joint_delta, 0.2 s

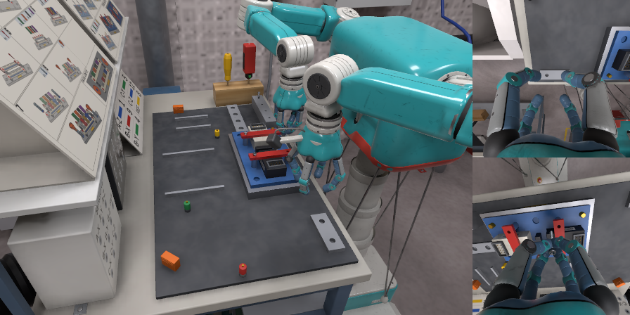R joints 102 21 -75 102 -79 86 -117, 327 38 149, 0 0 -100, 79 61 0, 0, tips 0 -5 122, 6 0 123, 0 8 123, -6 0 123. L joints 98 85 -82 122 -70 87 11, 370 310 200, 0 0 -100, 71 -71 0, 45, tips 0 29 123, 29 0 123, 0 -29 123, -29 0 123. Torso joints 458. Base. Camera 625 780 636, -17 -79 -60, -98 21 1

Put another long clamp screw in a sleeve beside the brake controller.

R502468506458498505426500t500509494i483501489m500482488r517501489 L499500500500500499500499t500501500i500500500m500500501r500500500 B500500500
